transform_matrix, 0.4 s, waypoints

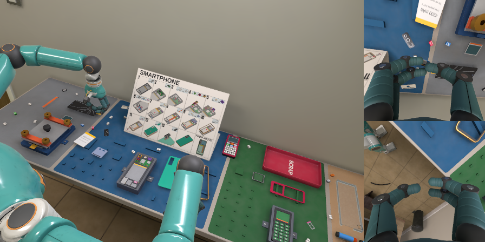R 433 -397 110, 1 0 -100, 93 -37 1, 14, tips 0 -16 130, 12 15 131, -12 15 130. L 532 227 94, -1 2 -100, -47 88 2, 0, tips 0 10 130, 12 -10 131, -12 -2 130. Base. Camera 58 -652 881, 59 48 -65, 69 -72 9
right matrix: 0.372 0.928 0.012 0.433 0.928 -0.372 0.003 -0.397 0.007 0.010 -1.000 0.110; gripper: 0.014; thumb: 0.000 -0.016 0.130; index: 0.012 0.015 0.131; middle: -0.012 0.015 0.130
left matrix: -0.884 -0.468 -0.008 0.532 -0.468 0.884 0.020 0.227 -0.002 0.021 -1.000 0.094; gripper: 0.000; thumb: 0.000 0.010 0.130; index: 0.012 -0.010 0.131; middle: -0.012 -0.002 0.130
base: 0.000 0.000 0.000

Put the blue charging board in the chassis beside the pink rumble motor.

right matrix: 0.372 0.928 0.012 0.433 0.928 -0.372 0.004 -0.397 0.008 0.010 -1.000 0.110; index: 0.012 0.016 0.131
left matrix: -0.867 -0.498 -0.004 0.495 -0.498 0.867 0.007 0.084 0.000 0.008 -1.000 0.094; thumb: 0.000 0.008 0.128; index: 0.012 -0.006 0.129; middle: -0.012 -0.003 0.130
